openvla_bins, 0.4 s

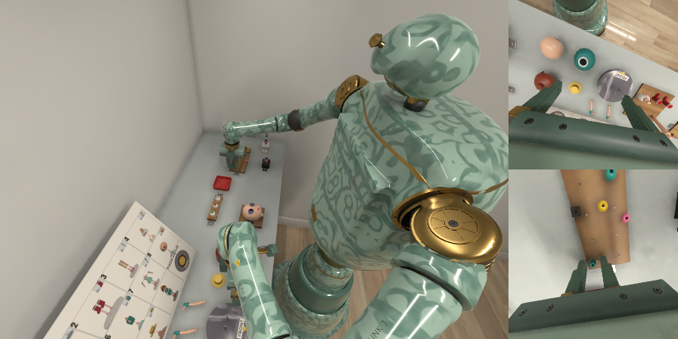R -109 -20 1159, -5 72 69, 99 14 -7, 26. L -44 303 646, -4 72 69, -1 69 -72, 110. Base. Camera 1675, 5 -72 -70

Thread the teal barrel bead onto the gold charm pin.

128 128 128 128 128 128 0 128 128 128 128 128 128 255 128 128 128
